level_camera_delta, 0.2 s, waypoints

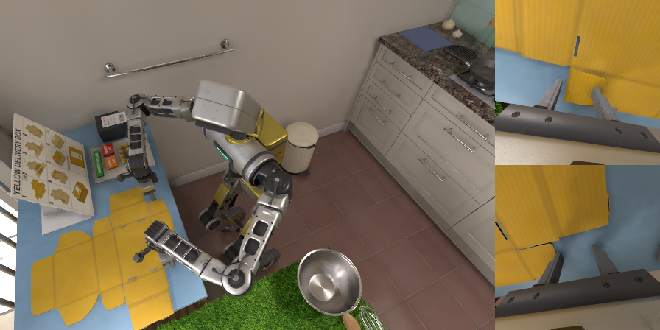R -380 1045 632, 0 100 0, -42 0 91, 55. L -254 1034 354, 0 100 0, -42 0 91, 56. Base. Camera 1057, 2 80 60, 100 -3 0

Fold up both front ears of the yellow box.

R502499497500500500501 L500506501500500500501
